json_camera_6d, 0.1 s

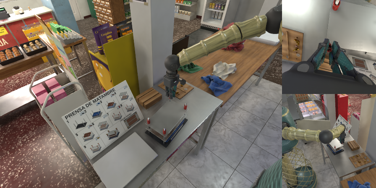R 188 2 973, 9 73 68, -75 50 -44, 12. Base. Camera 1722, -8 -72 -69
{"arm": {"position": [0.188, 0.002, 0.973], "rotation": [0.657, 0.473, -0.587, -0.749, 0.498, -0.437], "gripper": 0.012}, "base": [0.000, 0.000, 0.000]}

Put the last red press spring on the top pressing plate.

{"arm": {"position": [0.189, 0.006, 0.976], "rotation": [0.657, 0.473, -0.587, -0.749, 0.498, -0.438], "gripper": 0.000}, "base": [0.000, 0.000, 0.000]}
